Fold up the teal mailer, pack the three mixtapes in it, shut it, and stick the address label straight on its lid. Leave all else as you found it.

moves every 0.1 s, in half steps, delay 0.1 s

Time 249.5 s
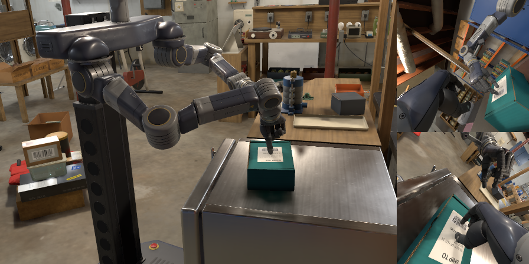C521 R551623537514599498515500599013t515527624i515565625m506543574r490540566l478539560e471586491 L552601568546558433503575567017t515475624i515431625m506456574r490460566l479461560e507575692

R498522497
Rt499501500i500499500
Rt500506499i501495499m500500499r500500499l501500499
Rt501511498i502490498m500500497r500500497l501500497
Rt501513497i502488497
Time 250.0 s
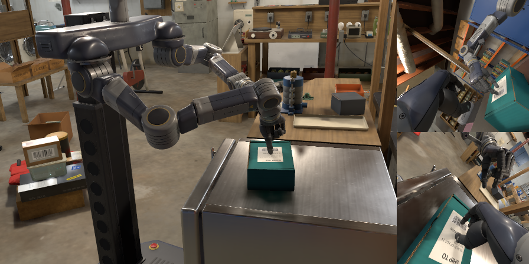C521 R551623537514599498515500599013t515527624i515565625m506543574r490540565l479539559e471586491 L552601568546558433503575567017t515475624i515431625m506456574r490460566l479461560e507575692

R498518497i502489497m500500497r500500497
R496502490t500503500i501494499m500500497r500500497l501501497
R495484489t499490503i499508502m500500502r500500502l500500502
R496468493i498513503m500500502r500500502
R496470500i498509502l500500504
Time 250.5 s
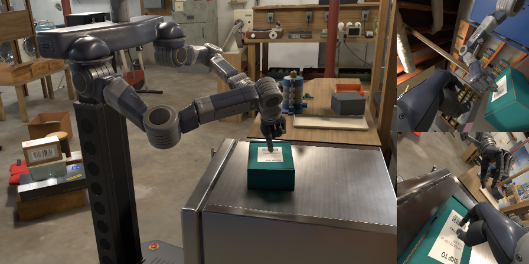C521 R551622536513599498515500599004t516533623i516561624m506543571r490540563l479539557e471586491 L552601568546558433503574567017t515475624i515431625m506456574r490460566l479461560e507575692

R495486503i500502500m500500502r500500502l500500502
R497496502i500499500
Rt500499500m500500502e501492497
hold
hold
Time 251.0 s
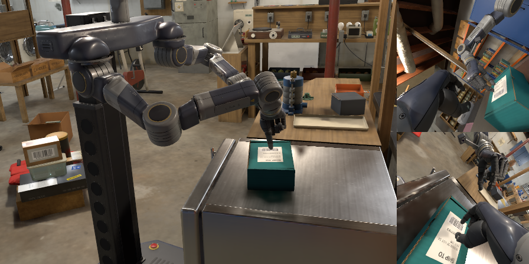C521 R551619536513599497514501599012t515528625i515567625m507543574r490540566l479539560e472583491 L552601568546558433503575567017t515475624i515431625m506456574r490460566l479461560e507575692

R497494499
R494488494
R485472465503502498500
R474456431508504497500
R467448417510506496500
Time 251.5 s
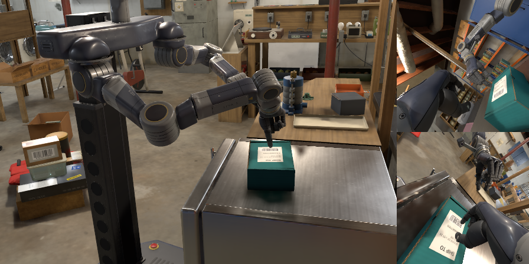C521 R549615531514599499516499599013t515527625i515567626m507543574r490540566l479539560e470582488 L552601568546558433503575567017t515475624i515431625m506456574r490460566l479461560e507575692

R464448416510506496500e459490460
R465448418508504495500e462484462
R468448419508504495500e467484469
R468448419510506496500e470484474
R470452425508506497500e474478476
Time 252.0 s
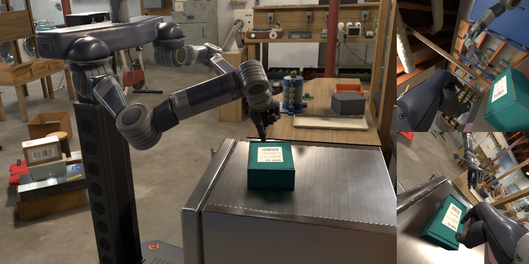C521 R540600508519598507520489597013t515527625i515567626m507543574r490540566l479539560e459580478 L552601568546558433503575567017t515475624i515431625m506456574r490460566l479461560e507575692

R480470453e488486489
Re500498500
hold
hold
R498500501500500500500
